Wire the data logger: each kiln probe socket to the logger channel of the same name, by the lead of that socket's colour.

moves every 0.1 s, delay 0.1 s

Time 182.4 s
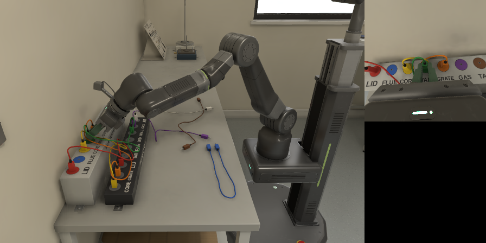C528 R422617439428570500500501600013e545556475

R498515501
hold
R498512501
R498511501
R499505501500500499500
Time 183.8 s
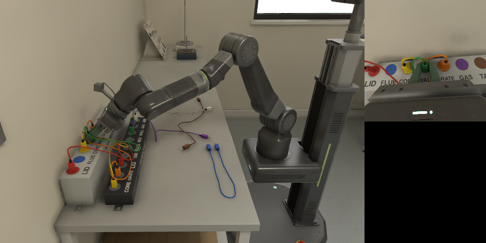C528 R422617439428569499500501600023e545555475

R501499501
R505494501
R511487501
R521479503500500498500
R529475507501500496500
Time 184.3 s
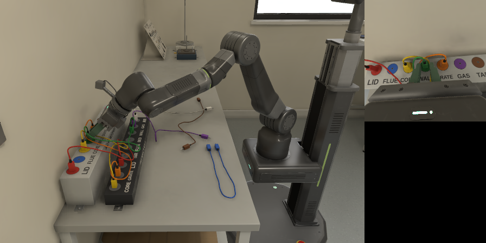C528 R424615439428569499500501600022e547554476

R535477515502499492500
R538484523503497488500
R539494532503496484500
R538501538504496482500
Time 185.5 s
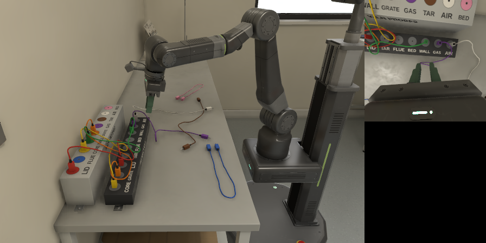C528 R468613479483598506483491598022e566538497

R536509544505496481500
R536508544505497480500
R535508544505497480500
R534508544504496481500
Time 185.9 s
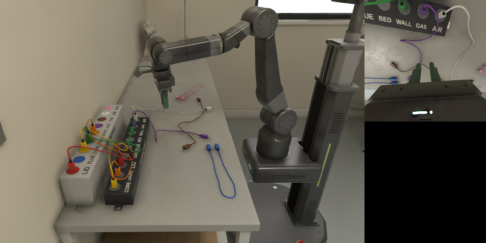C528 R483616498510599511475492596022e566537501

R535508544504496481500
R535507545505496481500
R535507544505496481500
R535507544505496481500
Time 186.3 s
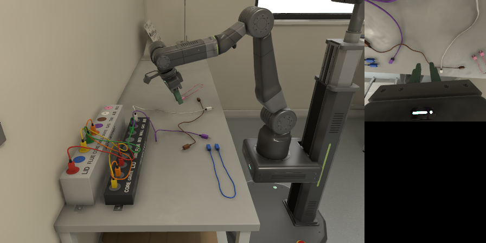C528 R498620516536591518467494594022e564538505

R534508543505496482500
R532510542504496483500
R529517537504497485500
R524523531503498489500
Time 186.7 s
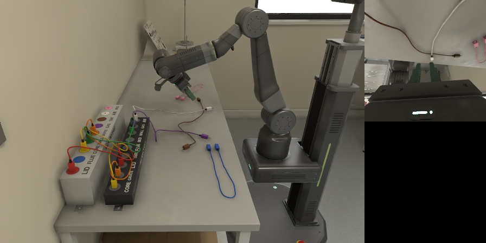C528 R512623534557578526461498592022e561539510

R517522522502498494500
R511516514501499498500
R505509506
hold
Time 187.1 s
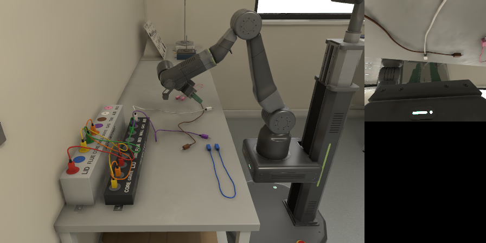C528 R520632544564571529458500591022e557540512

hold
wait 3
R501500499
hold
hold
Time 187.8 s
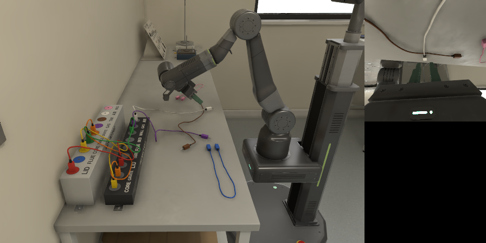C528 R520633545564571530458500591022e557541512

hold
R508503503
R516507506
R524512510500501500500
R527516511
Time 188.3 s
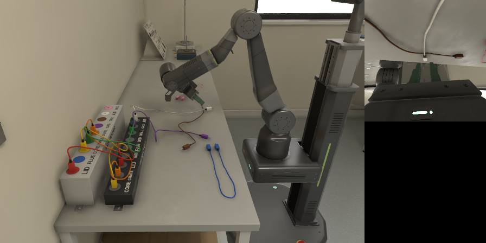C528 R523635546564571530458500591022e559540513

R521517508
R512515504
R505512501
R501509500
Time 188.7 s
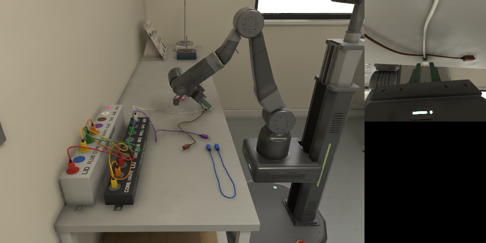C528 R531642549565570529459500591022e560539514

hold
R501501500
hold
hold
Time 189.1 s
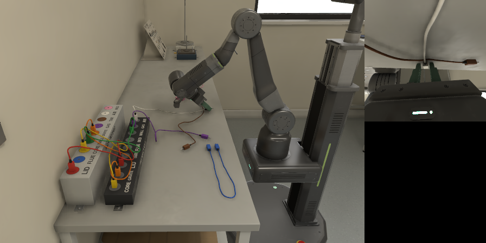C528 R532644549565570529459500591022e558540514

R500500500500500500478
hold
R501499500
hold
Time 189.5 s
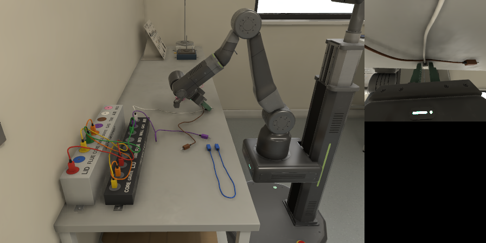C528 R531644549565570529459500591013e558540515

R501498500
R501490500
R501481500
R501477499
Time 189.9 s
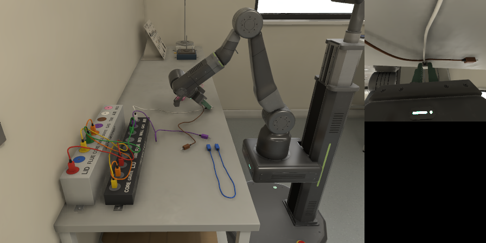C528 R532641549565570529459500591013e559540515

R500478499
R500486500
hold
R501499500
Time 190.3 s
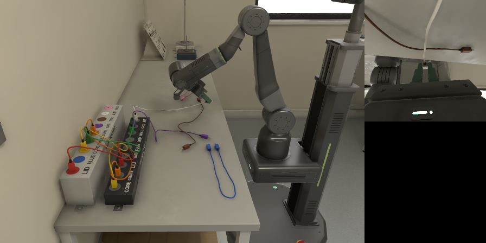C528 R532634549565571529459500591013e565537514

hold
R500499499
R495496498499500503500
R489492495499501506500
R480486490498502510500
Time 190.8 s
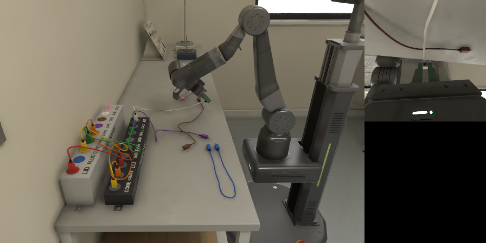C528 R530633549563572528459499591013e565537514

R472481486497503514500
R467478484496504516500
R465478482496504517500
R463481479496504518500
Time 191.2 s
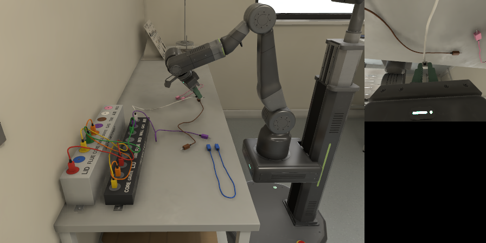C528 R517625543548585522464496593013e570535513

R463484477496504518500
R463488475496503517500
R462490473496503517500
R462491471496504518500
